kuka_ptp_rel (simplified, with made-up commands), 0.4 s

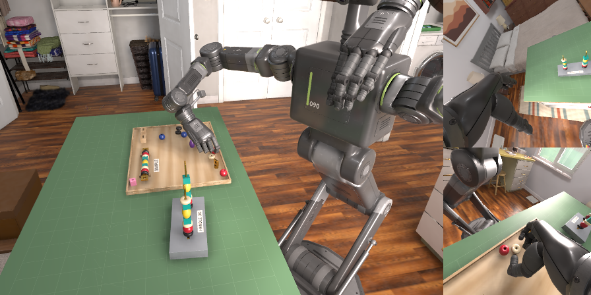R joints 59 81 -76 108 122 -75 -68, 270 -324 36, -31 0 -95, 1 100 0, 24, tips 17 20 107, 17 74 107, 6 43 74, -10 40 66, -22 39 60. L joints 132 54 -76 112 98 -105 60, 361 217 439, 0 0 -100, -100 0 0, 96, tips 15 12 123, 21 -106 124, 4 -106 125, -13 -107 122, -28 -104 102. Torso joints 315. Base. Camera 887 484 643, -55 -66 -51, -77 64 0

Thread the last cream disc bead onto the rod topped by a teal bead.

R: PTP_REL {A1 4.31, A2 -0.23, A3 -4.69, A4 0.45, A5 0.25, A6 0.64, A7 -0.21}
R: GRIP(23.9)
L: PTP_REL {A1 0.10, A2 -0.04, A3 0.05, A4 -0.05, A5 0.06, A6 -0.08, A7 0.01}
